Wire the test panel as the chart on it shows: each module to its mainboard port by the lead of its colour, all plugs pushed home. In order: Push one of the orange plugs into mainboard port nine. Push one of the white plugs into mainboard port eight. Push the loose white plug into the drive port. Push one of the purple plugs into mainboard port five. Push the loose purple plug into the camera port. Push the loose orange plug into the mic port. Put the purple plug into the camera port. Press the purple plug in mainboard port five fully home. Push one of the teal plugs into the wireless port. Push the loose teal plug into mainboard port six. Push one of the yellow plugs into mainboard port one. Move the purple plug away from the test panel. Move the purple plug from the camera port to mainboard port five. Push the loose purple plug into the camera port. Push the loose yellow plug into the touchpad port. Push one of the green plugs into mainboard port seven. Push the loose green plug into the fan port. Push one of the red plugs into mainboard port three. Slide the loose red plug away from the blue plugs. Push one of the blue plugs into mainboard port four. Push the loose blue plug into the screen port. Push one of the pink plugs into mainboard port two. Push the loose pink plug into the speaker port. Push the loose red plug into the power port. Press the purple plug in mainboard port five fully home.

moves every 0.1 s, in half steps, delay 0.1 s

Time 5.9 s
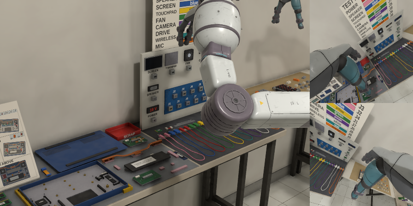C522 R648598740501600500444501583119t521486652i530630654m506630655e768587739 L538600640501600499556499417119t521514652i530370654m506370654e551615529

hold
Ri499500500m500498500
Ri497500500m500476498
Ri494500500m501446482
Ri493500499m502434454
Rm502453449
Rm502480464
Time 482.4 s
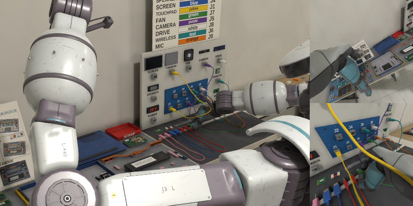C522 R547718720444583509519502598013t524535634i526581636m509554593e675645645 L439600524501600499563499422119t521514652i530370654m506370654e462615414

R500514500
R500508500
Ri500501499
hold
Rt500502500i500498500
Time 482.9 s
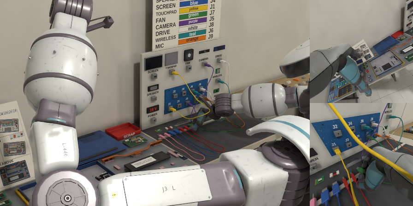C522 R546720720444582509519502598013t524535634i526582635m509554593e674647645 L439600524501600499563499422119t521514652i530370654m506370654e462615414

Rt500505500i500496501
hold
Ri500495500
Ri501494500
Ri501494500
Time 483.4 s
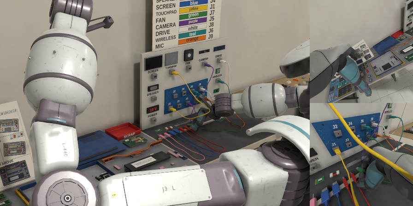C522 R547720720444582509519502598007t524539634i526577636m509554593e674647645 L439600524501600499563499422119t521514652i530370654m506370654e462615414

Rt500503500i501494500
Rt501503498i501495497m500500499
Rt501508496i501491495m500499496
Rt502512494i502487493
Rm500500496
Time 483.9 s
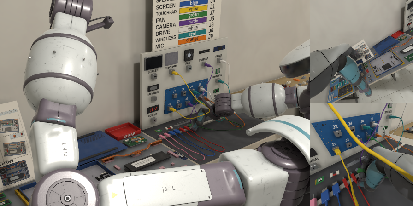C522 R546720720444582509519502598002t524541632i527574636m509554590e674647645 L439600525501600499563499422119t521514652i530370654m506370654e462615414

Rt502510497m500500496
Rm500500496
Rm500500496
hold
Rm500500496
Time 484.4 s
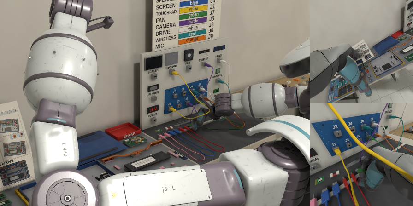C522 R546720720444582509519502598002t524542632i527574636m509554584e674646645 L439600524501600499563499422119t521514652i530370654m506370654e462615414

hold
R500500500t502510496m500500497
R500498500m500501498
R499496498
R501490497
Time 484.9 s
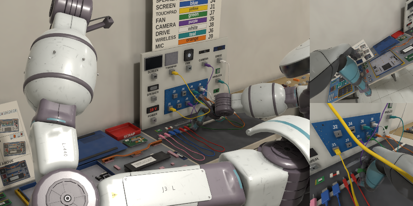C522 R546720720444582509519502598002t523542632i527573636m509555580e674646645 L439600525501600499563499422119t521514652i530370654m506370654e462615414

R504484495e505488501
R514482496e516484500
R524486493
R535492484
R540492473
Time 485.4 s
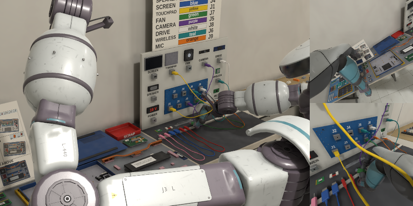C522 R550716718444582509519502598002t523542632i527573636m509555580e678644644 L439600524501600499563499422119t521514652i530370654m506370654e462615414

R549494461
R555494452e562488483
R563490446500508500500e567484480
R568484442500518500500e560486480
R569478444499522498500
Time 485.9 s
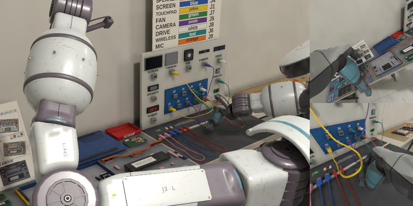C522 R567713705445582514526502596002t523542632i527573636m509555580e697641639 L439600525501600499563499422119t521514652i530370654m506370654e462615414

R566466451498522501500
R555446467498520501500
R541426487499522498500
R524414504499522498500e505468501
R508410516499522498500
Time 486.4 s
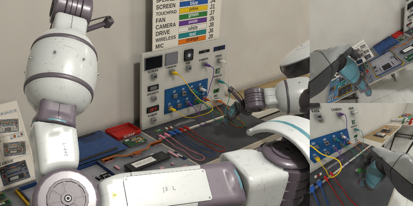C522 R581699698448582524544502590002t523542632i527573636m509555579e707638635 L440600524501600499563499422119t521514652i530370654m506370654e462615414

R497410525499522498500
R490412530499522498500
R482414536499522498500e449476524
R473418540499524498500e439474527
R464422545500524500500e424480530
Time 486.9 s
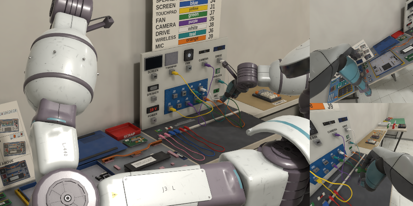C522 R579676706454582534561502579002t523542632i527573636m509555579e700631639 L440600525501600499563499422119t521514652i530370654m506370654e462615414

R457432552502522499500e417482529
R450446561502522499500e407482528
R445460564500522500500e401488525
R441474569500516500500e400490521
R440486571502510499500e404492516
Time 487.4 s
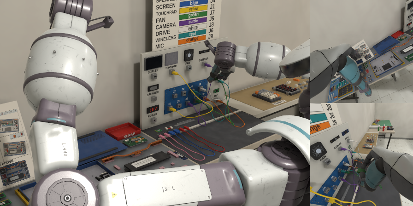C522 R565660724462582542576503564002t523542632i527573636m509555579e672626647 L439600525501600499563499423119t521514652i530370654m506370654e462615414

R444494569e417492510
R447494563
R454496556
R461498547
R469500538
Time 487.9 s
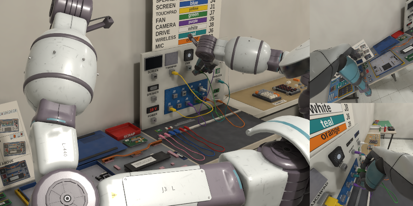C522 R553659739463583543578502563002t523542632i527573636m509555579e656625649 L439600525501600499563499422119t521514652i530370654m506370654e462615414

R477500528
R488502514
R496500505
R501500502
hold
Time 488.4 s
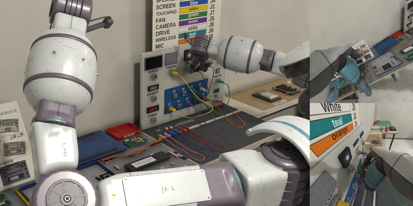C522 R549659744463582543578502563002t523542632i527573636m509555579e648625648 L439600525501600499563499422119t521514652i530370654m506370654e462615414

hold
hold
R498500501
R498500501
hold
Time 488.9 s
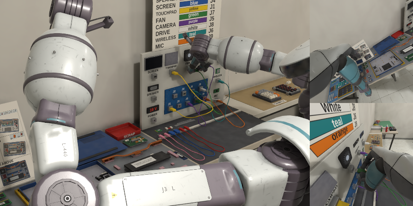C522 R548659744463582544578502563002t523542632i527573636m509555579e647625648 L439600525501600499563499422119t521514652i530370654m506370654e462615414

hold
R495498503500504500500
R490496506500508500500e471490499
R488496507
R491498508502502499500
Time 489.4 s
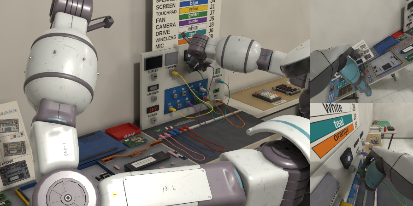C522 R547659745464582545580502560002t523542632i527573636m509555579e644624648 L439600525501600499563499423119t521514652i530370654m506370654e462615414

hold
R500500504
hold
R499502503
R499504503
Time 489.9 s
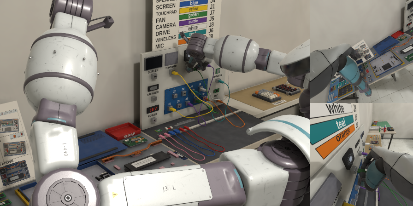C522 R547659746465582546580501560002t523542632i527573636m509555579e643624648 L440600524501600499563499422119t521514652i530370654m506370654e462615414

hold
R500504504
R500506504
hold
R499504503
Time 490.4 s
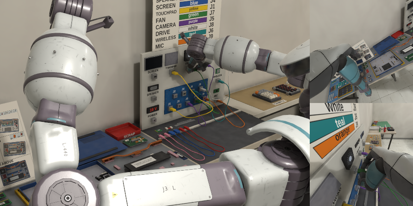C522 R547660746465582546580501560002t523542632i527573636m509555579e643625648 L440600524501600499563499422119t521514652i530370654m506370654e462615414

R499500503
hold
R496498500
R493498500
R492500502
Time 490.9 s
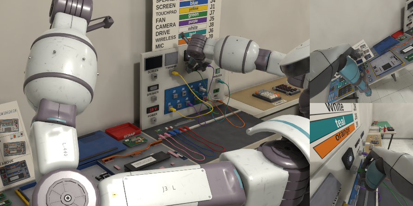C522 R547659747465582546580501560002t523542632i527573636m509555579e643625648 L440600524501600499563499422119t521514652i530370654m506370654e462615414

R493500504
hold
hold
hold
hold
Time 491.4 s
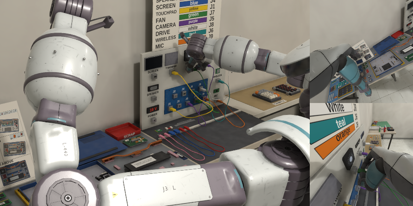C522 R547659747465582546580501560002t523542632i527573636m509555579e642625648 L440600524501600499563499422119t521514652i530370654m506370654e462615414

hold
R495502503499502503500t504516493i503483491m500501499
R495504503498504504500t505519492i504481489
R493504504494502509500
R494504506491500512500
R492506507498500513500i504480489
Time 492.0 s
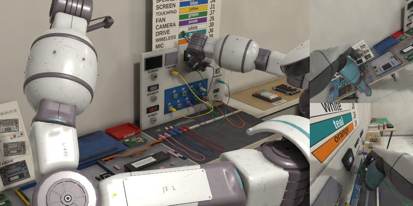C522 R546659747462581544581507558002t522542632i527573636m509556579e642625648 L440600524501600499563499422119t521514652i530370654m506370654e462615414

R492506507507500508500
R490506506511500498500
R490506506511500491500
R490504506512500486500e481494500
R490502506508500483500e476490498
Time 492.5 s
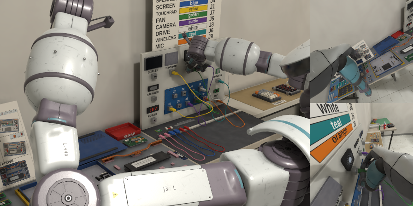C522 R546660748462578550581503558002t522542632i527573636m509556579e644627648 L440600524501600499563499422119t521514652i530370654m506370654e462615414

R488500507496500481500e460484496
R487498510485500483500e452480494
R487500510482500494500
R487502510485500507500
R488504512487500513500
